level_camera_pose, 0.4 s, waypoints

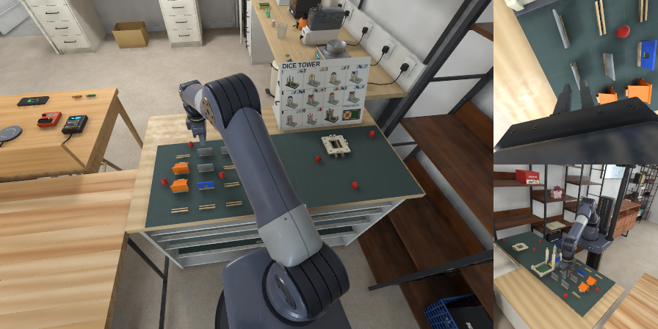R -177 646 604, 0 100 -1, 13 -1 -99, 18. Base. Camera 747, 0 80 60, 100 0 0
R456661401500600499513499401018 B500500500

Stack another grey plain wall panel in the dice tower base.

R455673400500600500512500401018
